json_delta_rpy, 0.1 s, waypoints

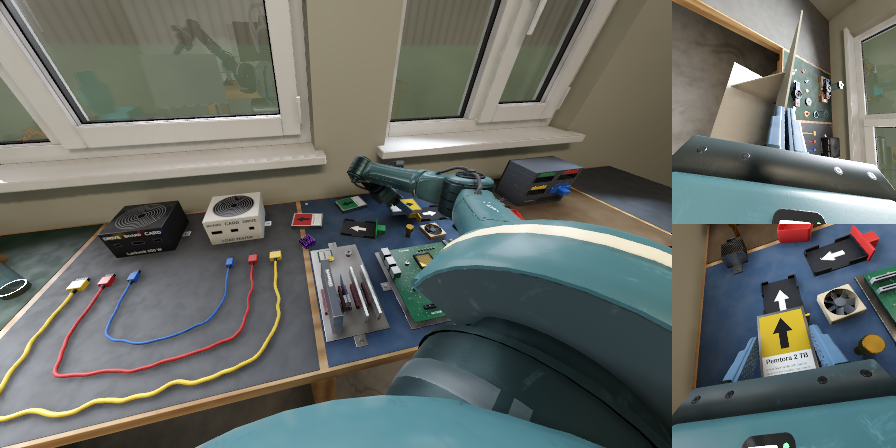R 415 -649 50, -41 -64 -65, -84 54 0, 69. L 245 545 437, 71 27 -65, 66 -56 50, 2. Base. Head -42 38. Camera 94 -58 463, 59 -52 -62, -67 -75 0

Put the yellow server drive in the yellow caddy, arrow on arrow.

{"right": {"position": {"x": -6.1, "y": -8.4, "z": 1.7}, "rotation": {"roll": -0.1, "pitch": 0.1, "yaw": 0.8}, "grip": 0.54}, "left": {"position": {"x": -0.5, "y": 0.3, "z": 1.2}, "rotation": {"roll": -0.2, "pitch": -0.3, "yaw": 0.0}, "grip": 0.00}, "base": {"forward": 0.4, "left": -0.1, "turn_left": 0.0}, "head": {"pan": 0.4, "tilt": 0.0}}
